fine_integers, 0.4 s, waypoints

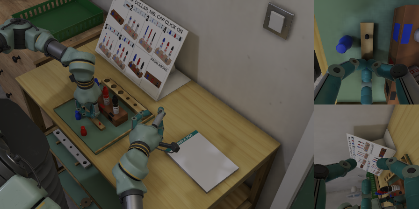R 517 -190 205, 84 52 -16, -38 35 -85, 39, tips 0 -28 146, 24 14 147, -24 14 147. L 450 86 41, 0 0 -100, 87 49 0, 1, tips 0 8 146, 7 -4 146, -8 -5 146. Base. Camera -2 -765 1065, 47 51 -72, 74 -67 1
51722,-19015,20527,-12526,12117,-3574,3931,0,-2756,14626,2411,1366,14672,-2409,1365,14671,44965,8589,4070,-15884,-27098,-56,78,0,806,14608,715,-369,14645,-788,-451,14608,0,0,0

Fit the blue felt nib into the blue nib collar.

51701,-18979,20553,-12473,12138,-3588,3945,0,-2776,14633,2421,1441,14697,-2421,1441,14697,46503,9738,12039,-15893,-27105,-57,0,0,-18,14126,-408,177,13937,257,118,13899,61,-90,5
